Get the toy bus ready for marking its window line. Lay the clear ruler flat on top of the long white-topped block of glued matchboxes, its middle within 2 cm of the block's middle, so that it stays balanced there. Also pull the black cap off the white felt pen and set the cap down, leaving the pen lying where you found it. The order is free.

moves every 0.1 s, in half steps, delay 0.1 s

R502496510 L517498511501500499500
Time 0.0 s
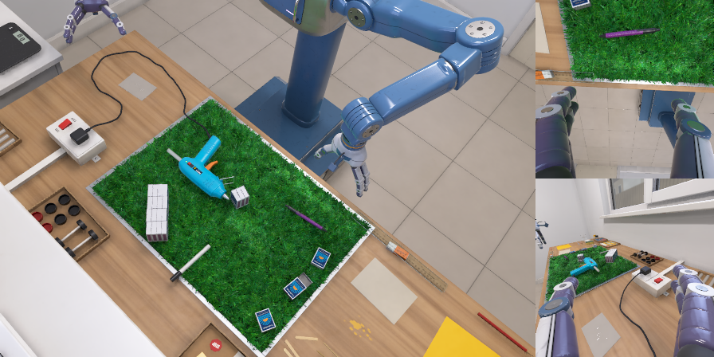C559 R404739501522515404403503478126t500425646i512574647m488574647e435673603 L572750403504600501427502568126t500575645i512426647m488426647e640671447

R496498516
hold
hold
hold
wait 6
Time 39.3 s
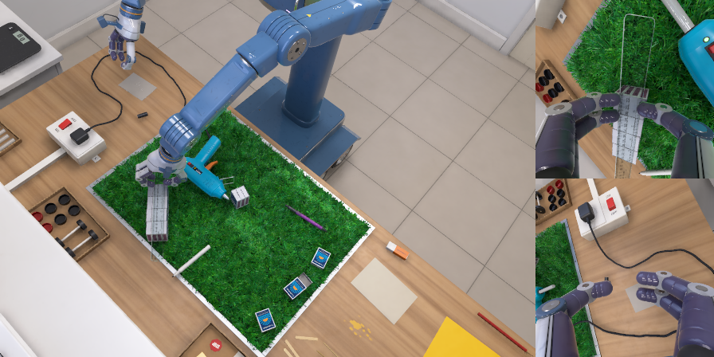C559 R420753488473588460449522583029t500476629i512522631m488522630e468635552 L454769399468595498594532510020t500524631i512487631m488487631e532682454

hold
L521512522504500498500
hold
hold
Lt500497498i500501499m500501499
L525516523t500501499i500493500m500494500
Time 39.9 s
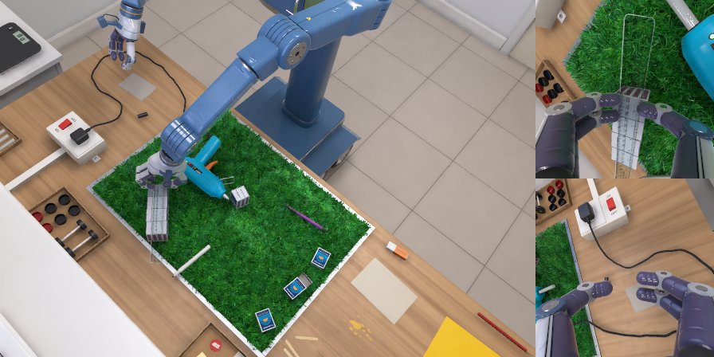C559 R420753488473588460449522583029t500476629i512522631m488522630e468635552 L454770399467594499594533509020t500524631i512487631m488487631e532684453

Lt500506499i500490499m500486500
Lt500509500i500485500m500488500
Lt500509501i500487500m500487500
Lt500507501
hold
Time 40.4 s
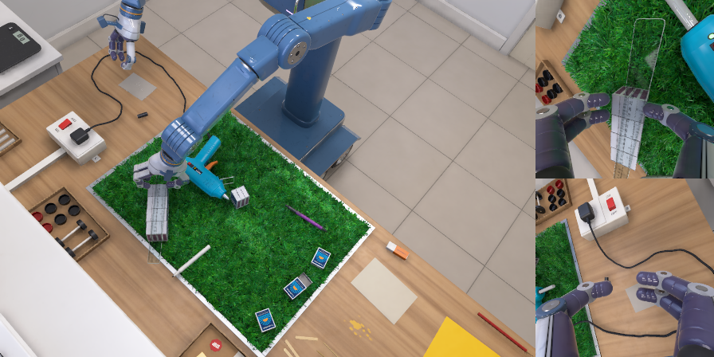C559 R420753488473588460449522583029t500476629i512522631m488522630e468635552 L454770399467594499594533509043t500532630i512472631m488472631e532684453

Li500498500m500498500
hold
Lt500499499
L521512522t500497499
hold
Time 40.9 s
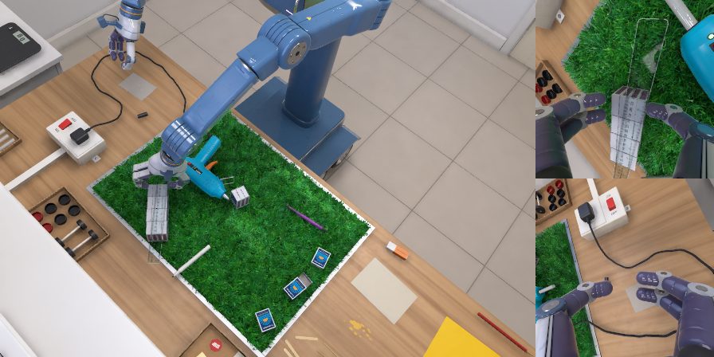C559 R420753488473588460449522583029t500476629i512522631m488522630e468635552 L454770399467594500594533509048t500534630i512469631m488469631e532684453

hold
hold
hold
L529510521
L533504520503500497500
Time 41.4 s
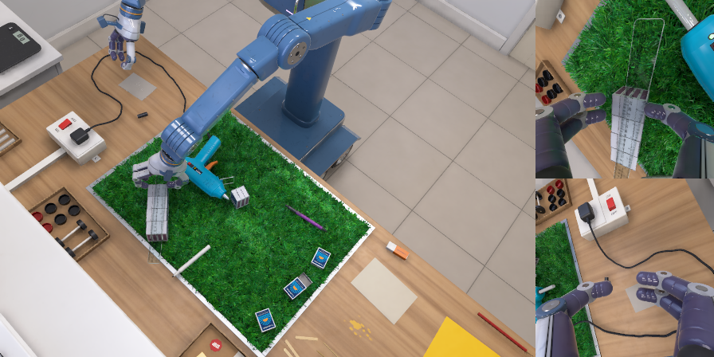C559 R420753488473588460449522583029t500476629i512522631m488522630e468635552 L454770399467594500594533509046t500533630i512469631m488469631e532684453

L533486517501500499500
L530468517501500499500
L530444517492498503500
L539438525485494505500
L547436532475492507500
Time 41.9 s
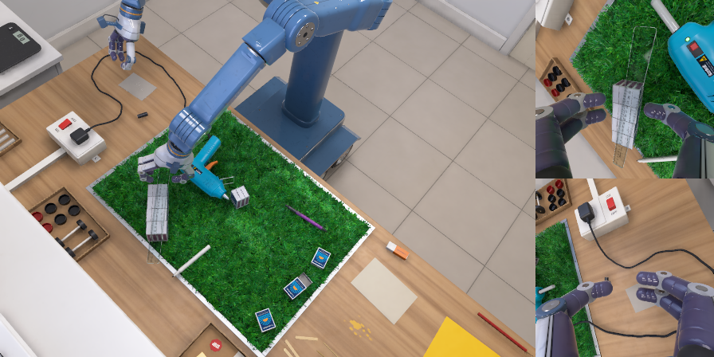C559 R420753487473588460449522583029t500476629i512522631m488522630e468635552 L459761400465593494593536509046t500533630i512469631m488469631e535671455

L547436529471490508500
L542446528472490507500
L535458524478492507500
L521476516486496503500
hold
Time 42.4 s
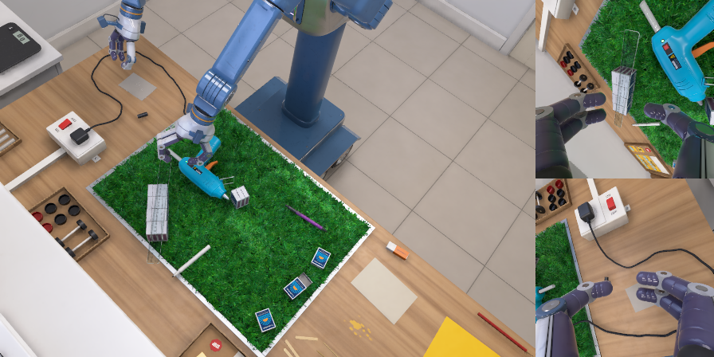C559 R420753488473588460449522583029t500476629i512522631m488522630e468635552 L469748405460587470590543508046t500533630i512469631m488469631e540647471

L503498506
hold
hold
L505498507
hold
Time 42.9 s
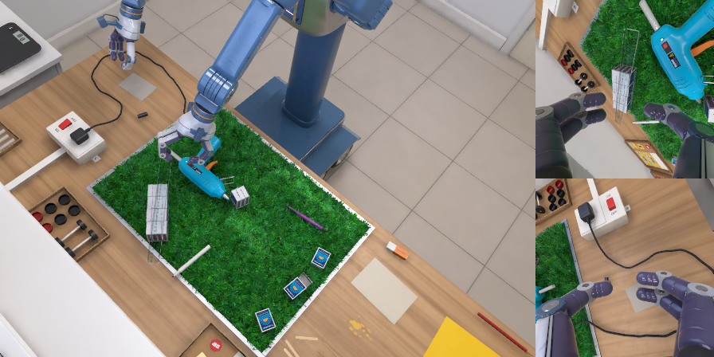C559 R420753488473588460449522583029t500476629i512522631m488522630e468635552 L469747405461587470590543508046t500533630i512469631m488469631e540645473

hold
hold
hold
hold
hold
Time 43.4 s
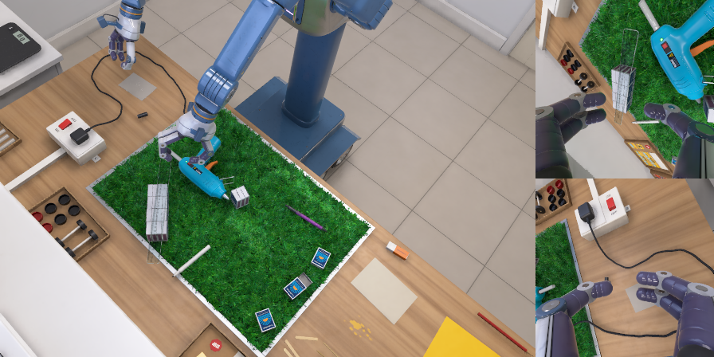C559 R420753488473588460449522583029t500476629i512522631m488522630e468635552 L470747405461587470590543508046t500533630i512469631m488469631e540645472

hold
hold
hold
hold
hold
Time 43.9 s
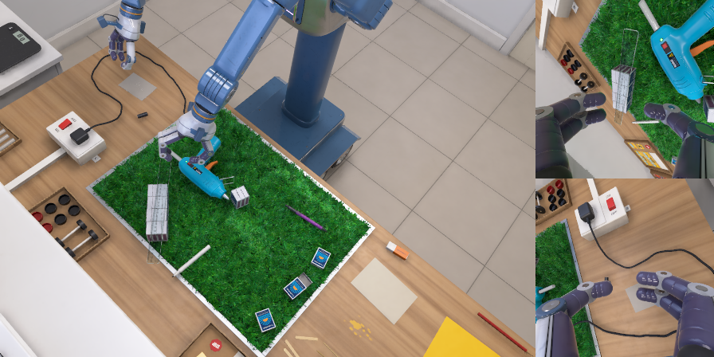C559 R420753488473588460449522583029t500476629i512522631m488522630e468635552 L470747405461587470590543508046t500533630i512469631m488469631e540645472

done
